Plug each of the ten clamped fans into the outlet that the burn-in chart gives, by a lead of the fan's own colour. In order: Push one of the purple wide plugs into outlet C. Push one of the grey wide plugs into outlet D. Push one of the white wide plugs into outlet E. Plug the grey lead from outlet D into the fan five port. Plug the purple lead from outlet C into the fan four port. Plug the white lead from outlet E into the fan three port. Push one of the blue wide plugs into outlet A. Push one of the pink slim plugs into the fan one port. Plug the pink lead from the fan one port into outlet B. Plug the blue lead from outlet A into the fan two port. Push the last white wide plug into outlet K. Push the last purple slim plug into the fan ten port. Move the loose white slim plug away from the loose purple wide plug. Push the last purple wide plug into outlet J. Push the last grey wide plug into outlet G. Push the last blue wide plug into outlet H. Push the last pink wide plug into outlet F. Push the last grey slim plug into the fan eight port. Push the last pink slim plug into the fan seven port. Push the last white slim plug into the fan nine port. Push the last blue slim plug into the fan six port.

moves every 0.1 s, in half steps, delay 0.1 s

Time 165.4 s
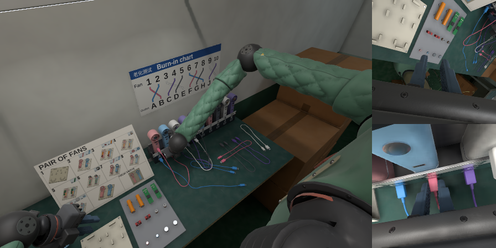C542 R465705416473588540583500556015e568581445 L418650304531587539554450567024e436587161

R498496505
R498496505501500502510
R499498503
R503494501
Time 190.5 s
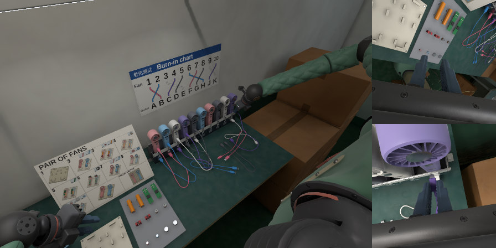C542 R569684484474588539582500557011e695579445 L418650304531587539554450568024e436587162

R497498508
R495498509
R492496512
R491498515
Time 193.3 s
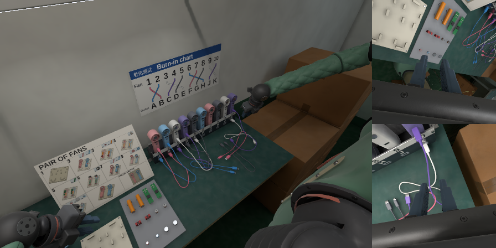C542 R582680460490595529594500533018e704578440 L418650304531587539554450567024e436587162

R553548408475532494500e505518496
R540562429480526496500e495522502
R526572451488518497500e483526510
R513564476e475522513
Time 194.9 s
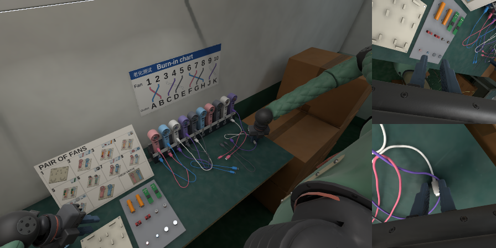C542 R591710440500599513600500504018e699589443 L418650304531587539554450568024e436587162

hold
R502498499500500500482
hold
hold
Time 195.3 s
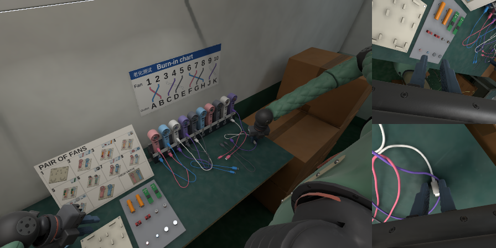C542 R591710440500599513600500504017e698589443 L418650304531587539554450567024e436587162

hold
hold
hold
R500484491
R496468477500496500500
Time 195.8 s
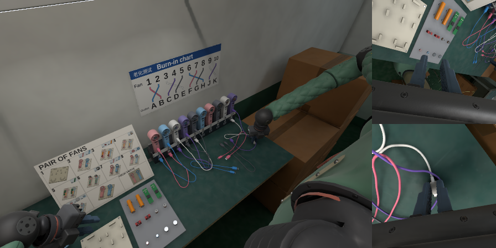C542 R591710440500599513600500504011e699589443 L418650304531587539554450567024e436587162

R495464456500486500500
R499470439498474501500
R508478426497460499500e504490500
R517490422497452499500
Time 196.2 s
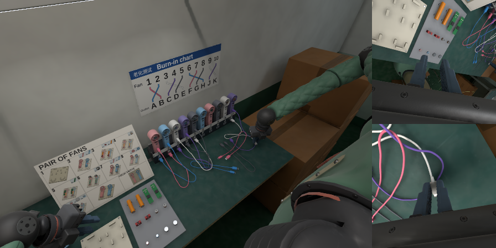C542 R590703429498599513598500519011e701587442 L418650304531587539554450567024e436587162

R525502425497450499500e522516486
R531510429497450499500e527522481
R530516440497456499500e518516487
R521520455498466501500e507520490
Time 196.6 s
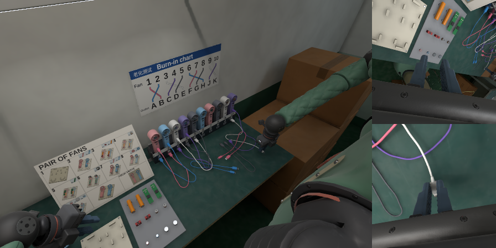C542 R595704413494599510585500553011e706590438 L418650304531587539554450567024e436587162

R513528475498480501500e502524495
R505528491500494500514e496524500
R504518498
R503506501500500500500
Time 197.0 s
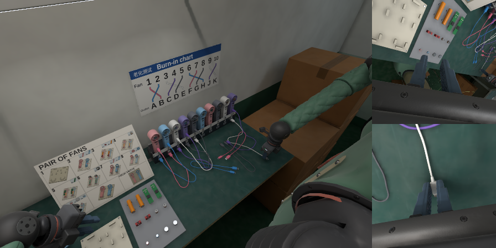C542 R597709409493599508577500563017e706594437 L418650304531587539554450567024e436587162

hold
R502494499
R499476503
R492458512
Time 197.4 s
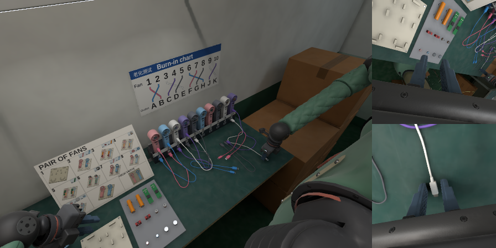C542 R597709409494599508577500563025e707594437 L418650304531587539554450567024e436587162

R472448530504504505500
R445448549511510510500
R423458563517514514500e454496530
R414472572522516514500e436504538
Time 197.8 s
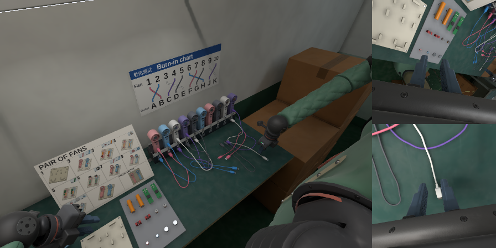C542 R589699417489598514580500560025e703591440 L418650304531587539554450567024e436587162

R408480579524518515500e428510539
R406486578525520517500
R409494576524518515500
R420504571524516513500
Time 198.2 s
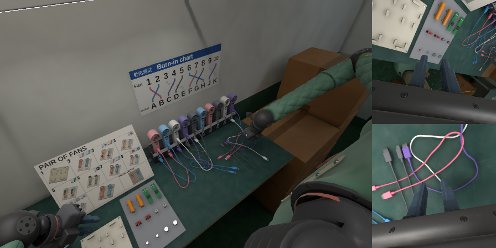C542 R568695434482593533588500548025e688595447 L418650304531587539554450568024e436587162

R446520551515510509500
R475534527506504504500
R493526510
R501508502503500501500
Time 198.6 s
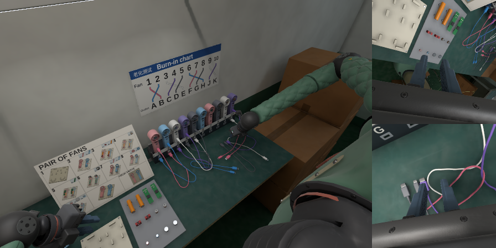C542 R558701443481589542591500542025e680599450 L418650304531587539554450567024e436587162

hold
hold
R484500507500492500500e480494509
R465502514500484500496e465492514
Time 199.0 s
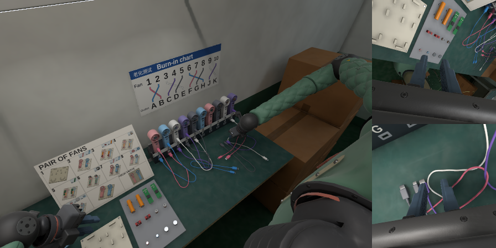C542 R558701444480588542590500543025e678599451 L418650304531587539554450567024e436587162

R454508519500480500500
R457516517500480500500
R472526511500486500500
R492530501499494503500
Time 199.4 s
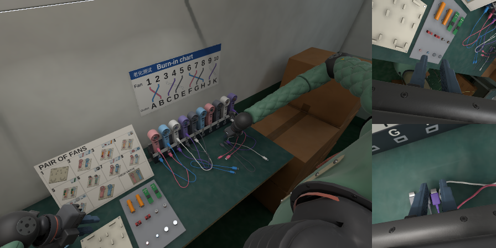C542 R548704448475588539583499555021e672600453 L418650304531587539554450568024e436587162

R507524490
R514514483
R520508476500500500500
R521502473
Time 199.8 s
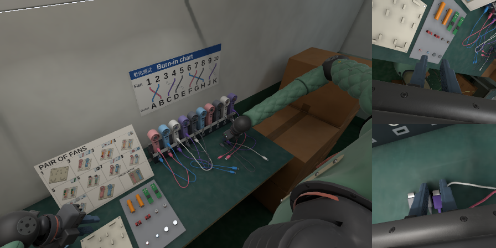C542 R549709445473588539583501556021e673602452 L418650304531587539554450567024e436587162

R524502470
R523504472
R516504482
R508506490499500498479
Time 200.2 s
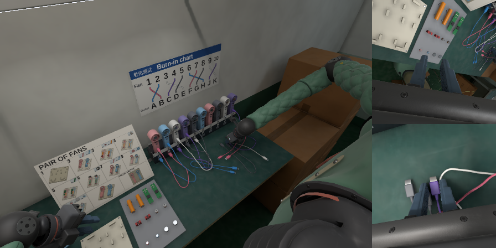C542 R552709440473588539583500556021e675603451 L418650304531587539554450567024e436587162

hold
hold
hold
hold
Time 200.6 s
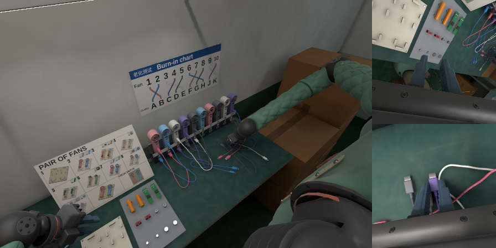C542 R553709440473588539583500556015e675603451 L418650304531587539554450567024e436587162

hold
R504482498e492486506
R506458504
R514442531
R527444560
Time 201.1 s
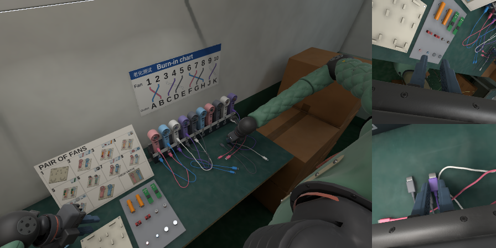C542 R554702442474588539583500556015e678598451 L418650304531587539554450567024e436587162

R535466587
R536490602
R523510599e510484498
R503520584e488490508
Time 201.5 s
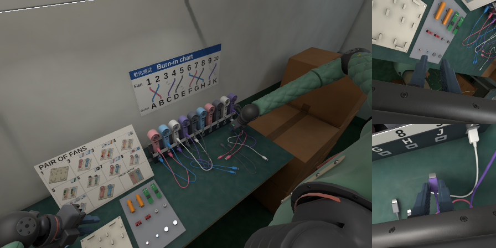C542 R560699462474588538583500556015e686592448 L418650304531587539554450567024e436587162

R487524563
R482524543
R488514521
hold
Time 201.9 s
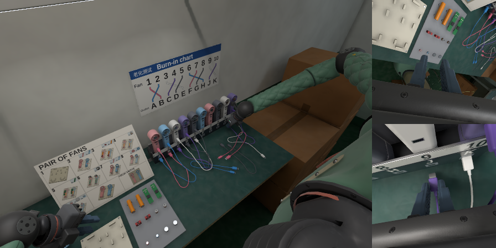C542 R557704472474589538583500556015e682593450 L418650304531587539554450568024e436587162

hold
hold
hold
hold
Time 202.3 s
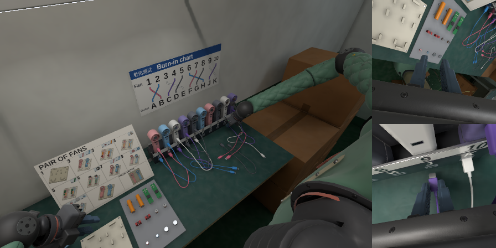C542 R557704472474588539583500556015e682593450 L418650304531587539554450567024e436587162

R500498504503500503500
R499498512506500504500
R499498512
R496498511
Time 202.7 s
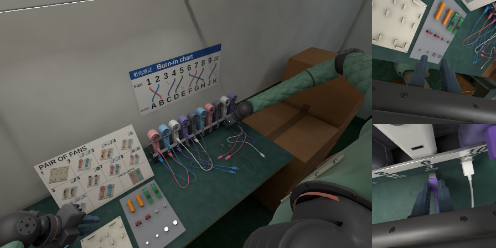C542 R557704474472587541583500556015e682594450 L418650304531587539554450568024e436587162

R494498511
R494498511
R491498515
R489498518
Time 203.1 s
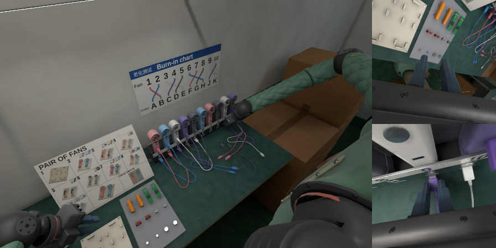C542 R555704476473587540583500556015e680594451 L418650304531587539554450567024e436587162

R490498518
hold
R500498504
R502498499
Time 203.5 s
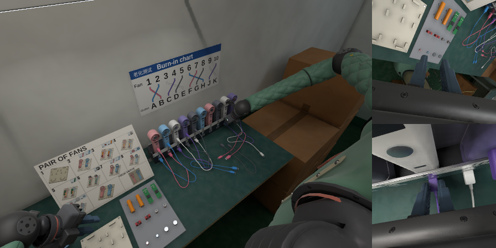C542 R555704477473588540583500556015e679594451 L418650304531587539554450567024e436587162

R504496498
hold
hold
R502496499501500502510
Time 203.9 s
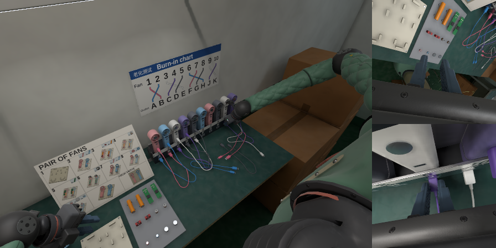C542 R555704477473587541583500556015e680594451 L418650304531587539554450568024e436587162

hold
hold
hold
R504496498
R507482492
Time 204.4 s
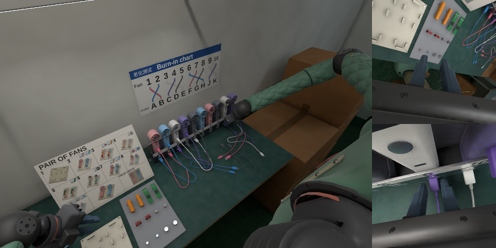C542 R555704477472587541583500556025e681594451 L418650304531587539554450567024e436587162

R510464482
R504452461500498500500
R496452438500496500500e501484502
R483468415497494499500e482492508
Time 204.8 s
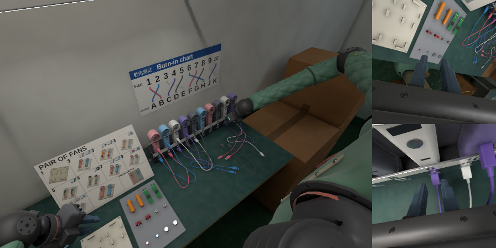C542 R555696471472587541582500557025e684591450 L418650304531587539554450567024e436587161

R470486404497494499500e462510513
R462496397497494499500e448516517
R462502397497492499500e441524516
R464510402499492498500e439526517
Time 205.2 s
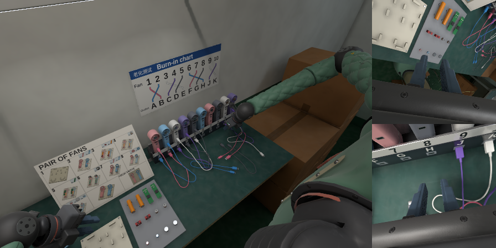C542 R548694450470588538579500561025e675593453 L418650304531587539554450567024e436587162

R469516413497494499500
R479524439
R493532475500498500500
R501522493
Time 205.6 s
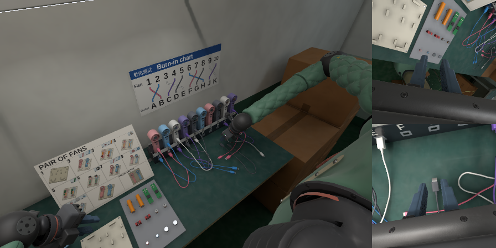C542 R542698434470588536577500564025e667599454 L418650304531587539554450567024e436587162

hold
hold
hold
R503516501500506500500
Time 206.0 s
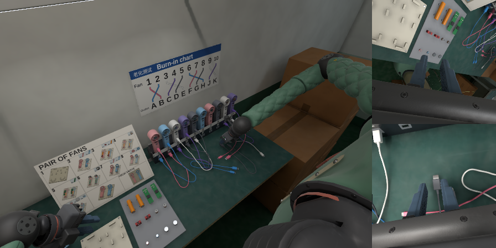C542 R542700434470588536577500564025e666600454 L418650304531587539554450567024e436587162

R505534502500512500500
R504542500500510500500
R503534501
R504522500500502500500
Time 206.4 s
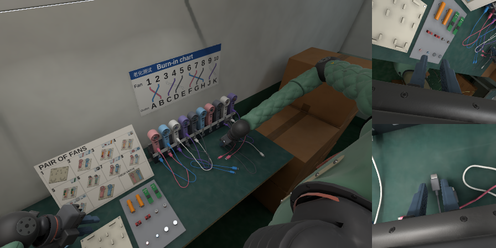C542 R542708434472588538580500559025e664605454 L418650304531587539554450568024e436587162

R504508500
hold
hold
R502498499500500500475
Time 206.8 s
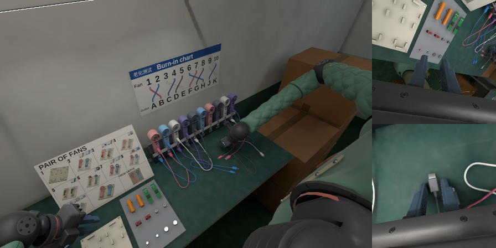C542 R542710434472588538581500559025e664606453 L418650304531587539554450567024e436587162

hold
hold
hold
R502494499
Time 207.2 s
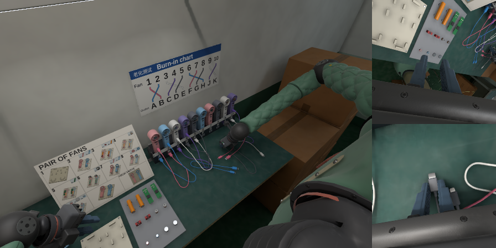C542 R542710434473588538581500559015e664606454 L418650304531587539554450567024e436587162

R502478499
R503458501
R505448511500502500500
R503450525500506500500e505468506
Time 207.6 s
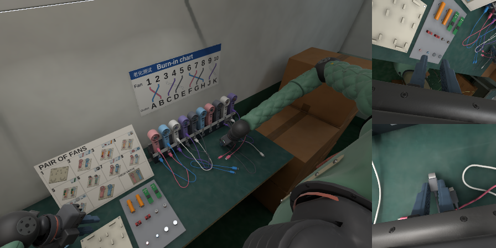C542 R543703435473588538581500558015e666603454 L418650304531587539554450567024e436587162

R487478543e486478508
R471504557e469492510
R463518559
R464516556
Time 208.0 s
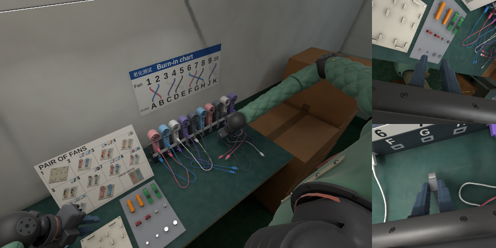C542 R537702446474588539582500557015e662600455 L418650304531587539554450568024e436588162

R469512547
R477508537
R488504521
hold
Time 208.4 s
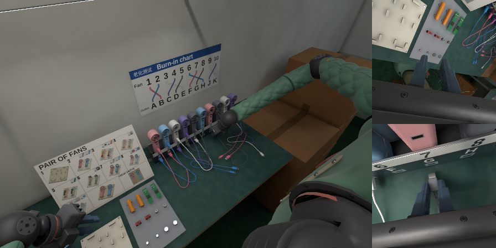C542 R532705455474588539582500557015e658601456 L418650304531587539554450567024e436588162

hold
hold
R501498506501500502500
R500498511502500504500
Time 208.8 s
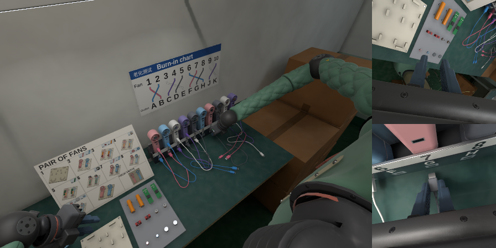C542 R531705455473588539582500557015e658601456 L418650304531587539554450567024e436588162

R499498512
R496498511
R494498511
R494498511
